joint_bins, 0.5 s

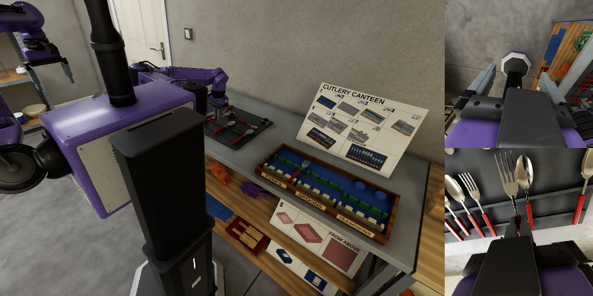R joints 94 -10 -83 133 122 -100 -3, 205 -521 937, 0 0 -100, -100 -2 0, 11. L joints 146 2 41 71 8 -101 69, 523 39 1182, 0 0 -100, 0 -100 0, 94. Torso joints 756. Base. Camera -465 210 1486, 52 -60 -60, -74 -67 3

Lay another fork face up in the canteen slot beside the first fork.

116 211 118 120 141 110 63 0 128 129 127 131 126 132 126 255 132 128 128 128
